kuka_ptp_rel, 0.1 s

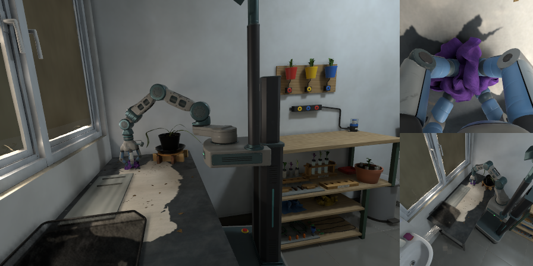R joints 42 -37 55 80 0 45 -31, 644 -148 22, 0 0 -100, 90 44 0, 18, tips 0 -16 152, 17 0 153, 0 21 155, -16 0 153. Torso joints 581. Base. Camera 161 1067 424, 3 -98 -18, -100 -2 -5

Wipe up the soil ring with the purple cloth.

PTP_REL {A1 1.33, A2 0.13, A3 -0.40, A4 1.19, A5 0.03, A6 -0.75, A7 -1.48}
GRIP(3.7)
